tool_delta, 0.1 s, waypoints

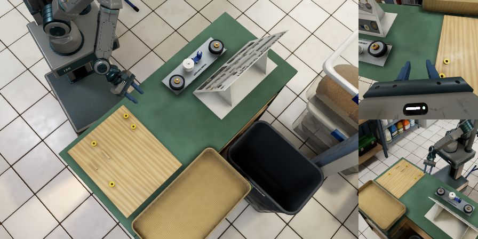R -132 1381 608, 63 71 -31, -45 0 -89, 41. Base. Camera 1486, 4 94 34, 100 -4 0

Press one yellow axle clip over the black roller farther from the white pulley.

R488531501502500498500
